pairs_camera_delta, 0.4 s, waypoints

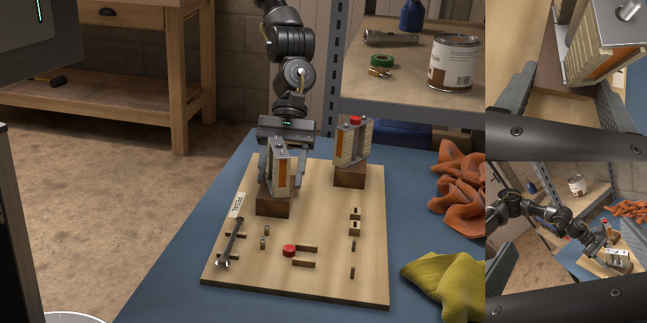R -195 -312 730, 76 -6 64, 58 50 -64, 110. L 70 34 1059, -16 94 -29, -98 -11 17, 60. Base. Camera 558, 1 -89 -46

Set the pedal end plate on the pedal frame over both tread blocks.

R: position x=+0 y=+0 z=+0 | L: position x=-1 y=-6 z=+13 rotation rx=+0.0 ry=+1.1 rz=+0.6 grip=-10 | base forward=+0 left=+0 turn_left=+0.0
